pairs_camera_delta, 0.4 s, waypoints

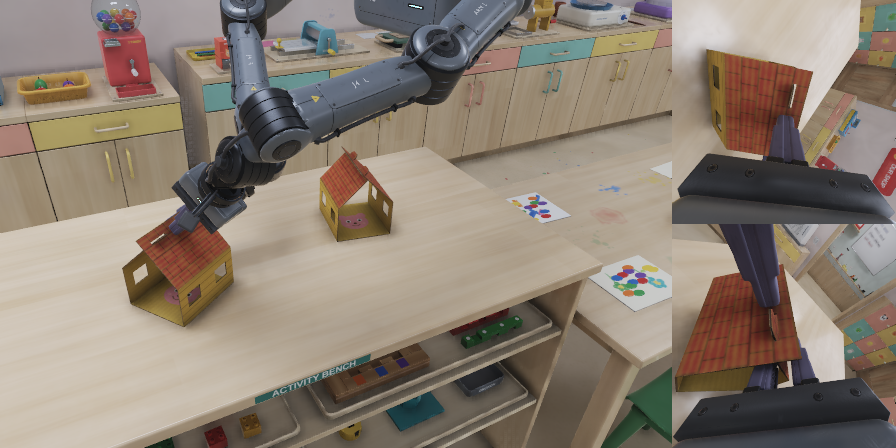R -288 7 954, -75 61 -26, -60 -79 -14, 22. L -260 1 881, -63 43 64, -63 -77 -10, 0. Base. Camera 1419, 3 -84 -54

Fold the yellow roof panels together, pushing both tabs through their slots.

R: position x=+51 y=-45 z=+15 rotation rx=-0.1 ry=+0.1 rz=-0.1 | L: position x=+31 y=-21 z=-32 grip=+1 | base forward=+0 left=+0 turn_left=+0.0
